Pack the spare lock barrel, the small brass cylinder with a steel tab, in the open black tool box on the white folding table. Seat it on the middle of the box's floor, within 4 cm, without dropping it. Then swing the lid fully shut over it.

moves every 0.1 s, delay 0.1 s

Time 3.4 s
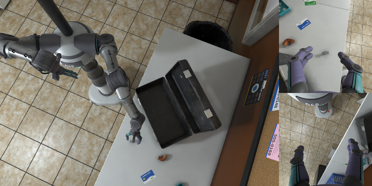C577 R416692311500600500600500501083t500450596i508549597m492549597e367664333 L490759239484579441403500526050t500531596i508470597m492470597e473701308

R499520500e500520500 L500519500e500520500
R500520501e500520500 L500520500e500520500
R500519501e500520500 L500519500e500519500
R500519500e500520500 L500519500e500519500
R500520500e500520500 L500520501e500520500
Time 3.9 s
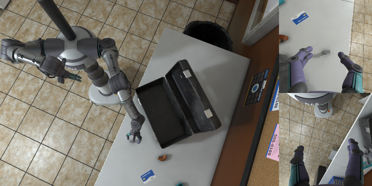C577 R416704311500600500600500501083t500450596i508549597m492549597e366675333 L490771239484579441403500526050t500531596i508470597m492470597e473712308

R500519500e500520500 L500519501e500519500
R500518501e500520500 L500518500e500519500
R500517501e501520501 L499517500e499518500
R500513500e502519501 L500512500e498515501
Re502511501 L500505500e499508501
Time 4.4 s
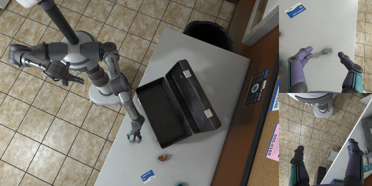C577 R416714311500600500600500501083t500450596i508549597m492549597e367686333 L490781239484579441403500526050t500531596i508470597m492470597e473722308

Le500502500
hold
hold
hold
L498507498
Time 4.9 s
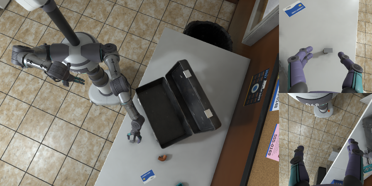C577 R416714311500600500600500501083t500450596i508549597m492549597e367686333 L490781239484579441403500526050t500531596i508470597m492470597e473722308

L497515496499500500500
L496522494
L496525494
L497523496500500501500
L499520498
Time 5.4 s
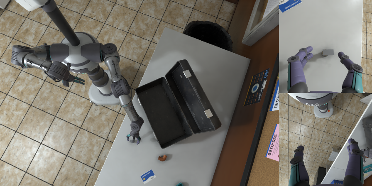C577 R416714311500600500600500501083t500450596i508549597m492549597e367686333 L488791236484579440403500526050t500531596i508470597m492470597e473732306

L500516499
L500512499
L500507500
hold
hold
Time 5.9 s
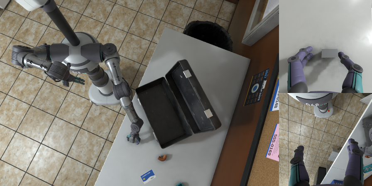C577 R416714311500600500600500501083t500450596i508549597m492549597e367686333 L488798236483579440403499526050t500531596i508470597m492470597e474738305

hold
L499499500t500497500i500503500m500503500
L499498500t500496500i500505500m500505500
Lt500496500i500505500m500505500
Lt500496500i500505500m500505500
L500499500500501499500t500495500i500505500m500505500
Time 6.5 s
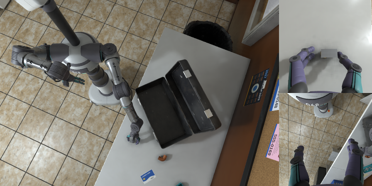C577 R416715311500600500600500501083t500450596i508549597m492549597e367686333 L488798236483579440403499526041t500527596i508475597m492475597e474737305

Lt500495500i500505500m500505500
L500499500500500500500t500495500i500505500m500505500
Lt500495500i500505500m500505500
Lt500495500i500505500m500505500
Lt500495500i500505500m500505500
